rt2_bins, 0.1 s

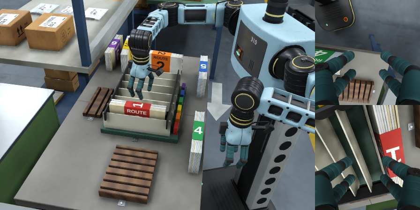R 495 -77 137, 1 0 -100, 65 76 1, 47, tips 19 -32 131, 19 31 131, -19 31 131, -19 -31 131. L 309 343 181, 0 0 -100, 25 97 0, 43, tips 19 30 131, 19 -30 131, -19 -29 131, -19 30 132. Base. Camera 653 842 811, -19 -76 -62, -98 22 2

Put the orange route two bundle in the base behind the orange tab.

0 122 116 128 128 128 104 146 128 128 128 128 128 128 128 128 128 128 128 128 128 128 128 128 128 128 156 128 128 128 128 128 128 128 128 128 128 128 128 128 128 128
